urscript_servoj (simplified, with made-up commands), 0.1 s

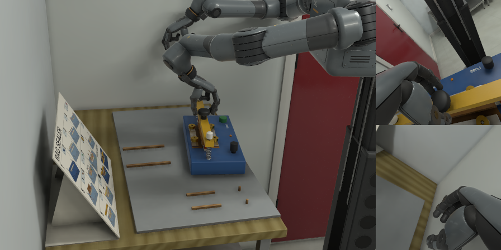R joints 4 70 -8 115 52 -63 31, 560 -401 282, 0 0 -100, 100 -1 0, 34, tips 16 22 124, 26 72 125, 6 72 125, -13 40 67. L joints 76 18 -82 70 118 -81 -101, 465 -74 165, 1 0 -100, 95 32 1, 45, tips 16 -16 124, 26 -77 125, 6 -78 125, -13 -40 66. Torso joints 854. Base. Camera 591 1430 840, -4 -90 -44, -100 3 3
right: servoj([0.0720, 1.2177, -0.1317, 1.9986, 0.9095, -1.0956, 0.5370])
right: rq_move(165)
right: set_thumb([0.016, 0.022, 0.124])
right: set_index([0.026, 0.072, 0.125])
right: set_middle([0.006, 0.072, 0.125])
right: set_ring([-0.013, 0.040, 0.067])
left: servoj([1.3320, 0.3096, -1.4381, 1.2240, 2.0567, -1.4088, -1.7646])
left: rq_move(136)
left: set_thumb([0.016, -0.016, 0.124])
left: set_index([0.026, -0.077, 0.125])
left: set_middle([0.006, -0.078, 0.125])
left: set_ring([-0.013, -0.040, 0.066])
set_torso([0.854])
set_base([0.000, 0.000, 0.0000])

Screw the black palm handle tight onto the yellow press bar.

right: servoj([0.0713, 1.2178, -0.1311, 1.9981, 0.9103, -1.0949, 0.5362])
right: rq_move(164)
right: set_index([0.025, 0.073, 0.125])
right: set_middle([0.006, 0.073, 0.125])
left: servoj([1.3332, 0.3085, -1.4375, 1.2256, 2.0569, -1.4088, -1.7615])
left: rq_move(152)
left: set_thumb([0.016, -0.021, 0.124])
left: set_index([0.026, -0.072, 0.125])
left: set_middle([0.006, -0.073, 0.125])
set_base([0.000, 0.000, 0.0005])
